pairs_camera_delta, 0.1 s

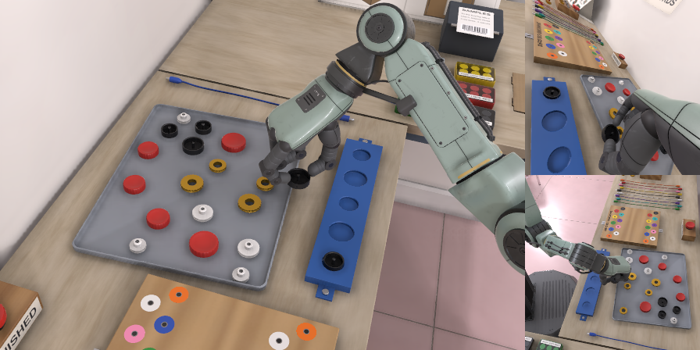R 55 4 928, -6 72 70, -92 24 -32, 17, tips 22 30 129, 23 81 131, 8 53 77, -14 51 69. Camera 681, 5 -72 -69

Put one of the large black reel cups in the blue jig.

position x=+31 y=+30 z=-28 rotation rx=-0.4 ry=+0.1 rz=-0.4 grip=-15 thumb thumb_x=+1 thumb_y=+5 thumb_z=-2 index index_x=+1 index_y=-7 index_z=-3 middle middle_x=+0 middle_y=+0 middle_z=+0 ring ring_x=+0 ring_y=+1 ring_z=-2
